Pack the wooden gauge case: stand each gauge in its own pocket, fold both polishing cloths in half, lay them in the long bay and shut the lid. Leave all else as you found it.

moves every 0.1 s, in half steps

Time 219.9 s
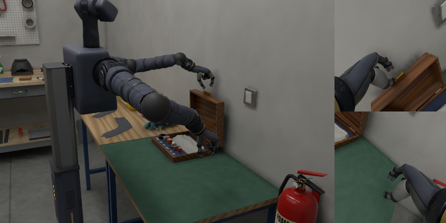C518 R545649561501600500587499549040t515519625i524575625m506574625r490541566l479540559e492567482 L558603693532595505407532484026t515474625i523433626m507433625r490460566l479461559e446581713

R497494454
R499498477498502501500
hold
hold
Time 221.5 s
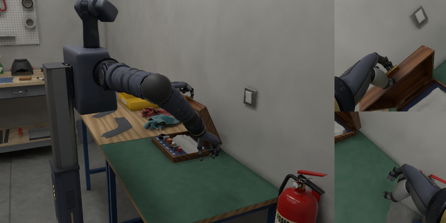C518 R544648555500600500588500548040t515519625i524575625m506574625r490541566l479540559e492556483 L528620679556582510419557486026t515473624i524433625m507432625r490460566l479461559e417603719

L413562461503500476500t500505500i500497500m500497500e411562480
L417570463504500480500t500504500
L424576465502500485500t500505500i500495500m500497500
L436584469501500492500t500502500i500497500
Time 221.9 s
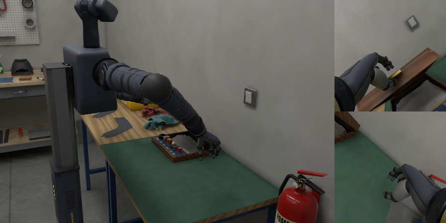C518 R544648555500600500588500548040t515519625i524575625m506574625r490541566l479540559e492556483 L510634671567573512428568487035t515480625i524429625m507429625r490460566l479461559e398616714

L444588472t500501500i500497500m500498500e444532469
L449594475502500499500e455526470
L458596479e462526469
R500500500 L467592484e474526470
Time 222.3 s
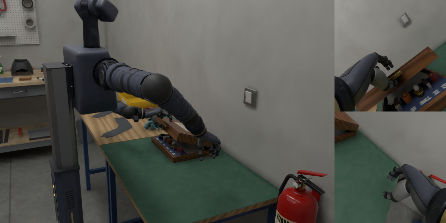C518 R544648555500600500588500548040t515519625i524575625m506574625r490541566l479540559e492556483 L500654666569572512429570488040t515482625i524427625m507427625r490460566l479461559e387622707

L475582487t500498499e483522475
L482570492t500497499
L490556495
L493544498t500497500
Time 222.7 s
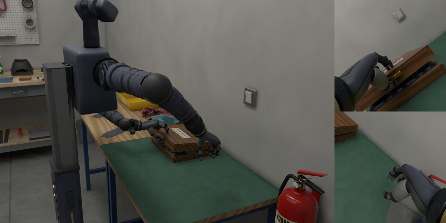C518 R544648555500600500588500548040t515519625i524575625m506574625r490541566l479540559e492556483 L496668664569572512429570488039t515481624i524427625m507427625r490460566l479461559e385627702

L494534500
L492526497t500497500
L486522493
L466512485
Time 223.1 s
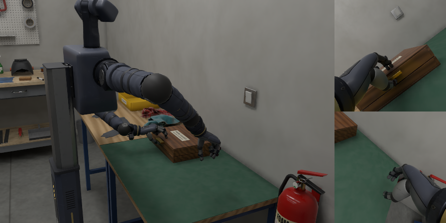C518 R544648555500600500588500548040t515519625i524575625m506574625r490541566l479540559e492556483 L493676663569572512429570488038t515480624i524427625m507427625r490460566l479461559e384628700

L446498478
L431474478t500501500e458480513
L426452482
L427438487
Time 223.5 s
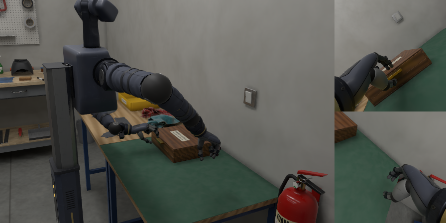C518 R544648555500600500588500548040t515519625i524575625m506574625r490541566l479540559e492556483 L480671658568572512429570488037t515479624i524427625m507427626r490460566l479461559e375624702

L431436488
L448448492
L466466495
L485484498
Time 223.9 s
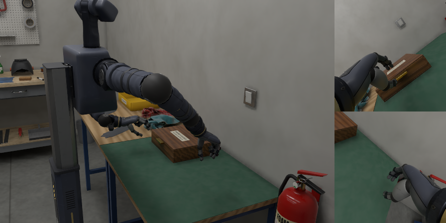C518 R544648555500600500588500548040t515519625i524575625m506574625r490541566l479540559e492556483 L468660656568572512429569488038t515479624i524427625m507427625r490460566l479461559e366618705

hold
hold
hold
hold
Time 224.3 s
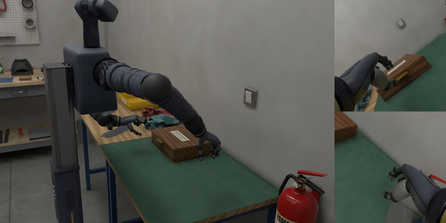C518 R544648555500600500588500548040t515519625i524575625m506574625r490541566l479540559e492556483 L468659656568572512429570488038t515479624i524427625m507427625r490460566l479461559e366618705

hold
hold
hold
hold
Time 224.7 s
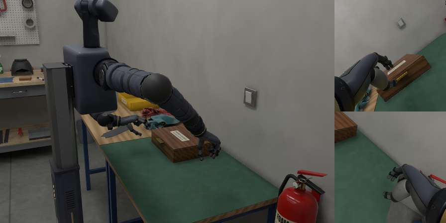C518 R544648555500600500588500548040t515519625i524575625m506574625r490541566l479540559e492556483 L468659656568572512429570488038t515479624i524427625m507427625r490460566l479461559e366618705

hold
hold
hold
hold
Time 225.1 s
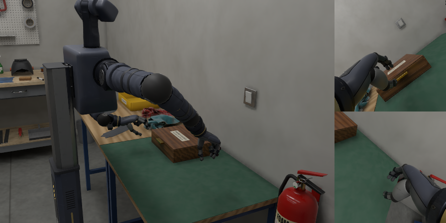C518 R544648555500600500588500548040t515519625i524575625m506574625r490541566l479540559e492556483 L468659656568572512429570488038t515479624i524427625m507427625r490460566l479461559e366618705

done
